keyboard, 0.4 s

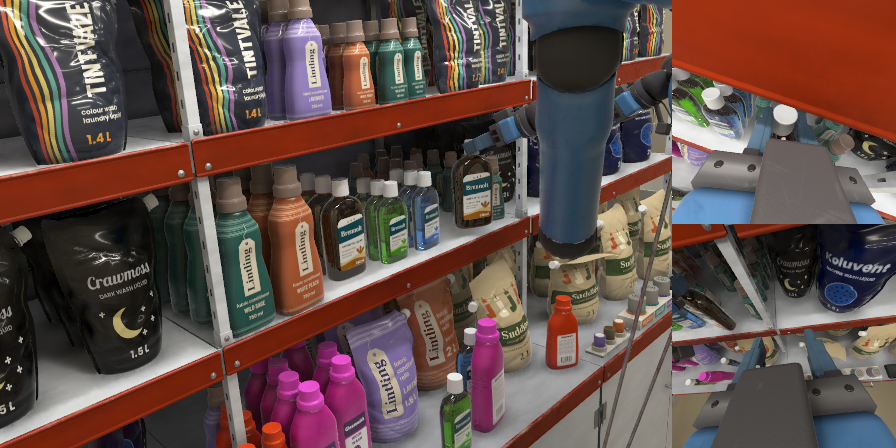R 581 241 1422, -56 60 57, 72 0 70, 57. L 295 249 1391, -73 40 55, 60 0 80, 32. Base. Camera 810, -2 28 96, 100 8 0

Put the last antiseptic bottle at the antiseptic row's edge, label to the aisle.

L> a31 r11 s55 q15 x10
